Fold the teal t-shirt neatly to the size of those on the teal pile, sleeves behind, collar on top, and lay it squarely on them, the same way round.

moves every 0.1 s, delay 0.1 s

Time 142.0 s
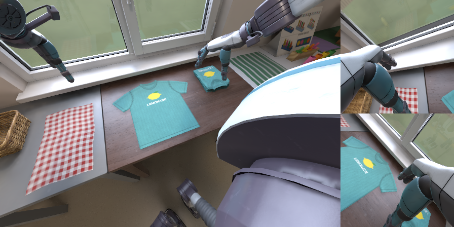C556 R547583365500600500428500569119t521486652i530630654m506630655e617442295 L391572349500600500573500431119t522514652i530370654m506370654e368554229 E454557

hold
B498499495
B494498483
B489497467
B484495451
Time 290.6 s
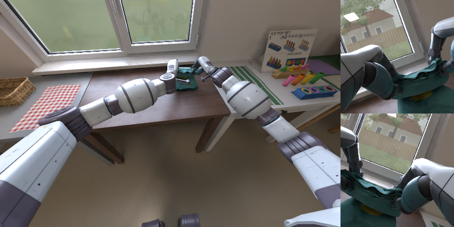C552 R541612435463571560490433574002t522540654i532562655m507562655e626607288 L510611428520570568510568427000t521458654i528437655m506439654e407589305 E492552

R501509493504500501500 L501510493504500500500
R500510494504500501500 L501510493504500501500e499508495
R501509494504500500500 L500510494504500501500
R501510494503500500500 L500509494503500500500
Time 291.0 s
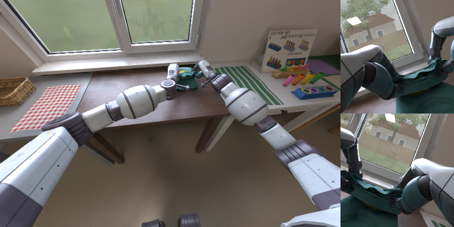C552 R541615432462567564491429570002t522540654i532562655m507562655e624613282 L511615425519567572510571431000t521458654i528437655m506439654e407594302 E492552

R501509495503500500500 L501510494503500500500
R500509495503500500500 L501508495
R501508495503500501500 L501509495502500500500
R501508496502500501500 L501507496502500500500
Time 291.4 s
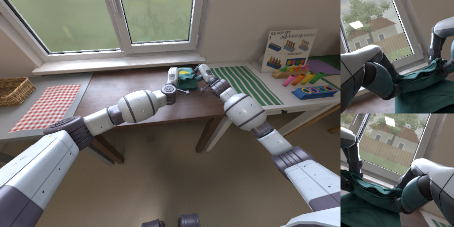C552 R542619429462564566491426566002t522540654i532562655m507562655e622618278 L511619423519564574510574434000t521458654i528437655m506439654e407597300 E492552

R500507496502500500500 L501508496502500501500
R500506497502500500500 L500506497502500501500
R500506497 L500506497e500502498
L500504498501500500500e499500500
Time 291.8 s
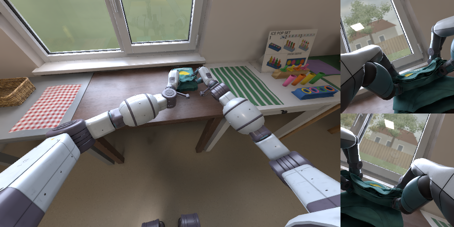C552 R542622428461562568491424564002t522540654i532562655m507562655e620622275 L511622421519562576509576436000t521458654i528437655m506439654e408600298 E492552

R500501499
hold
hold
hold
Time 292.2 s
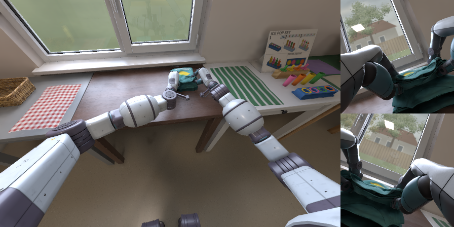C552 R542623427461562568491424564002t522540654i532562655m507562655e619623274 L511622421519561577509577436000t521458654i528437655m506439654e408600298 E492552

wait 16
R500500502t502531489i497483493m500493496 L500500501t503471489i501518492m501507496
R500500503t501522494i498492496m499498497 L500499503t502479494i501509496m500502498
R500497502t500509498i499505499m499507499 L500498503t501493499i502493501m500493500
R500495501t500502499i500510500m499512500 L500497501t500501499i501491499m500488500
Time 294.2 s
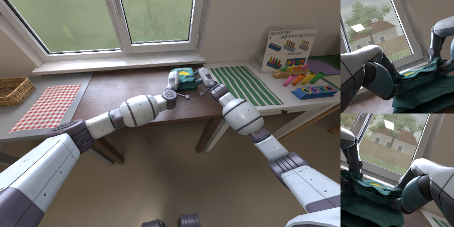C552 R542623428461562568491424564003t521540654i530563655m506563654e619622275 L511622421519562577509577436000t521457654i529437655m506438655e408600298 E492552

Rt500497498i500510497m500516500 Lt500506499i501484500m500485499
Rt500491499i500521498m500517500 Lt500512499i500483498m500483499
Rt500487499 Lt500513500i500486499m500488500
R500500500t500492500i500510501m500506500 Lt500508500i500494500
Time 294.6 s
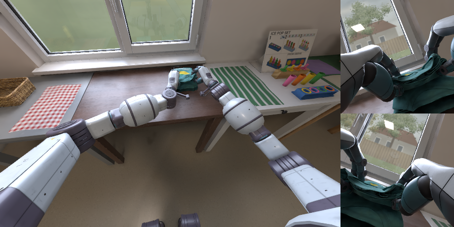C552 R542621428461562568491424564019t521538653i530576653m506580654e620622275 L511622422519562577509577436020t521461653i530420655m506421654e408600299 E492552

Ri500500501m500501500 Li500499501
Rt500500501
hold
hold
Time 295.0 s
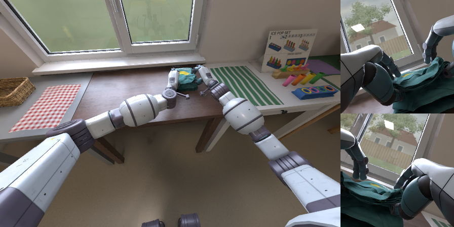C552 R542621428461562568491424564035t521530653i530586654m506586654e620622275 L511622422519562577509577436034t521469653i530415655m506415654e408600299 E492552

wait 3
R500500498501500500500t500498500i500502501m500502501 L500500498t500502500i500498500m500498500
R501499496 L500500496501500500500
R501499495501500500500i500502500m500502500 L500499495
R501499494501500500500 L500499494501500500500t500502501i500499500m500499501
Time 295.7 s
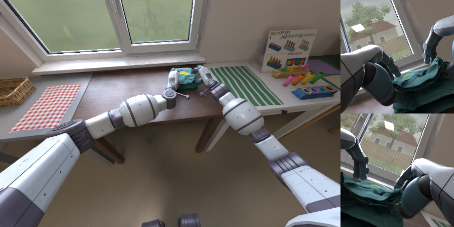C552 R542621427461561569491423563037t521529654i530587655m506587655e620623274 L511622421519561577509577437036t521470653i530413655m506413654e408600298 E492552

R501501493501500500500t500499500 L500499493
R501500492502500500500 L500500492501500500500t500502500i500499500m500499500
R501499492i500501500m500501500 L500500492
R502500491t500499500 L500500491501500500500t500501500
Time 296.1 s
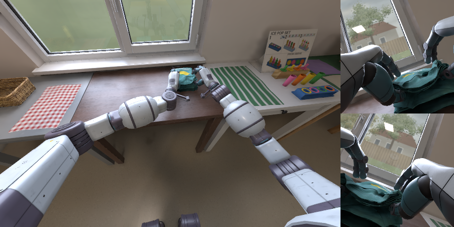C552 R542621425461560570491422562039t521528653i530588655m506588654e620624271 L511621418519560578509578438039t521472654i530412655m506412655e407601297 E492552

R502499490501500501500 L500499490502500500500t500502500i500499500m500499500e495500497
R502499488m500501500 L501500489
R502500487501500500500 L501500488
R503500486501500500500t500499500i500501500 L501501486501501500500m500499500
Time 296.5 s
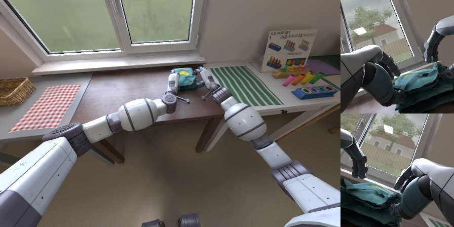C552 R543621421461559571492421561041t521528653i530589655m506589654e620626267 L511621414519559579509579439042t521473653i530411655m506411654e405602295 E492552

R502501485501500500500 L500500485
R503500485501500500500m500501500 L500500484i500499500m500499500
R504500484t501499500e507501486 L500499485e494502495
R505500485i500501500e509499486 L499499485t500501500i500498500m500499500e494501496
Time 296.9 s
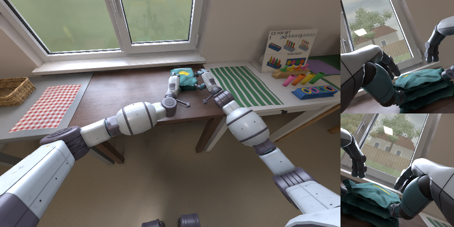C552 R544621415461558572492420560042t521527653i530589655m505589654e621628261 L511621408519558579508579440042t521473653i530411655m506410654e403604293 E492552

R506498485t500498500m500501500 L497498485e492500495
R508496485499500500500i500501500 L496497484499500500500t500502500m500499500e491499495
R508495485497500500500t500498500i500502500m500502500 L494495484497499500500t500502500i500499500m500498500
R508493486495500499500i500501500m500501500 L493492484495500500500
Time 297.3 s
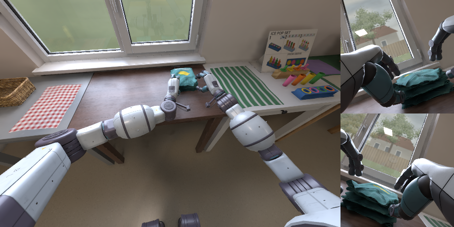C552 R547620408461558572492420560045t521525653i530590655m505591654e625627255 L510620402519558579508579440045t521474653i530409655m506410655e399604290 E492552

R507491487494500499500t500498500i500502500m500502500 L491490486494500499500t500502500i500498500m500498500
R507490489494500499500t500499500m500501500 L488490489494500499500
R506490493494500499500t500497500i500503500m500503500 L486490491494500499500t501503500i500497500m500498500e484488498
R507488495494499499500t500499500i500501500m500501500 L484488494494500499500t501501500i500499500m500499500e482485499
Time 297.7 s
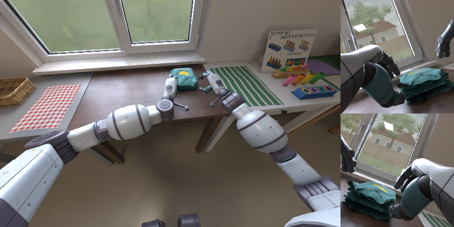C552 R550617403462563567491425566048t521524653i530592655m505593654e634621254 L507617396520564575509574434049t521476653i530407655m506407655e394602289 E492552

R509487497494499499500t500497500i500503500m500503500 L483486496494500500500t500503500i499497500m500497500e482484499
R511486498493500499500t500499500i500501500m500501500 L482486497494500500500t500501500i499499500m500499500e482484499
R511485500493500499500t500496500i500503500m500503500 L481484498493500499500t500504500i500497500m500497500
R511485502493500499500t500499500i500501500m500501500 L480484499493500499500t500501500i500499500m500499500
